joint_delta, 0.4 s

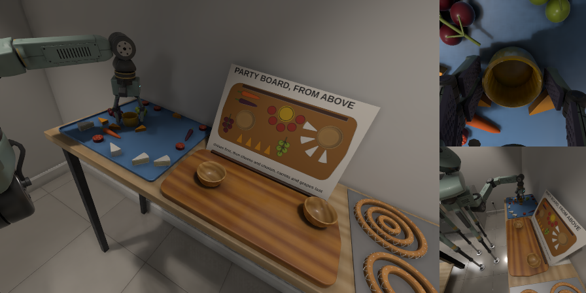R joints -55 102 79 102 75 98 111, 711 21 35, -1 0 -100, 34 -94 0, 68. Torso joints 583. Base. Camera 83 -346 435, 81 1 -58, 13 -98 16

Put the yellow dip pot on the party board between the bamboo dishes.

R500500500502502498499483 B500500500
